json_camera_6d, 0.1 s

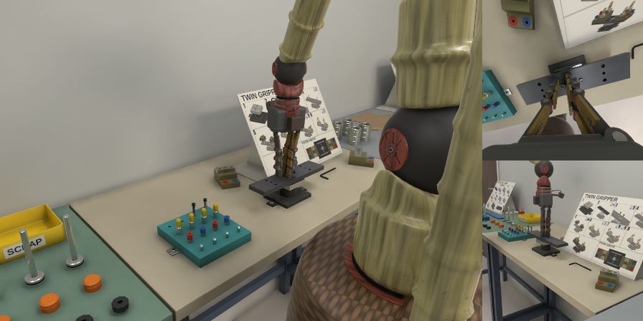R 117 25 1024, -1 92 38, 88 -17 45, 16. Camera 504, 1 -93 -38
{"arm": {"position": [0.117, 0.025, 1.024], "rotation": [-0.478, -0.340, 0.810, 0.879, -0.173, 0.445], "gripper": 0.016}}

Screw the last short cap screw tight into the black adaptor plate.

{"arm": {"position": [0.116, 0.025, 1.024], "rotation": [-0.616, -0.313, 0.723, 0.788, -0.230, 0.572], "gripper": 0.016}}
